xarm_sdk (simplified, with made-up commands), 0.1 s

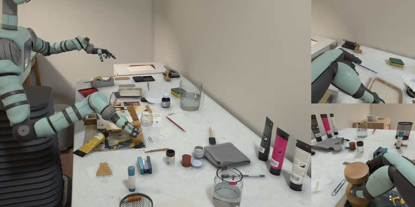R 552 -420 52, 74 3 -67, 6 -100 3, 20, tips 13 18 104, 19 50 106, 5 51 106. L 517 261 203, 47 -67 -57, -82 -57 0, 61, tips 13 11 103, 13 -89 104, 5 -36 62. Base. Camera 380 -1400 575, 24 90 -37, 97 -25 0
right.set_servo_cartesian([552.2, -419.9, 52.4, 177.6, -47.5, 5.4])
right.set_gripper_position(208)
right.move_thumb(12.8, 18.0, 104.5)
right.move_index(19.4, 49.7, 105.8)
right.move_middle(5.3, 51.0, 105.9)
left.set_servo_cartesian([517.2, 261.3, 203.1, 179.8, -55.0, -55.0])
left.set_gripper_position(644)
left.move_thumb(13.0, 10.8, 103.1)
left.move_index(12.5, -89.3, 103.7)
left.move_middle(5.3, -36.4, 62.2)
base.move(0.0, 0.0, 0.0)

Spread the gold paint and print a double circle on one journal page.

right.set_servo_cartesian([535.5, -415.8, 51.0, 177.8, -47.4, 5.3])
right.set_gripper_position(51)
right.move_thumb(14.0, 37.2, 99.5)
right.move_index(17.7, 39.2, 101.6)
right.move_middle(5.2, 43.5, 102.7)
left.set_servo_cartesian([517.3, 261.2, 203.1, 179.9, -54.9, -55.1])
left.set_gripper_position(640)
left.move_thumb(13.1, 10.9, 103.1)
left.move_index(12.6, -88.6, 103.8)
left.move_middle(5.3, -36.6, 61.9)
base.move(0.0, 0.1, 0.0)
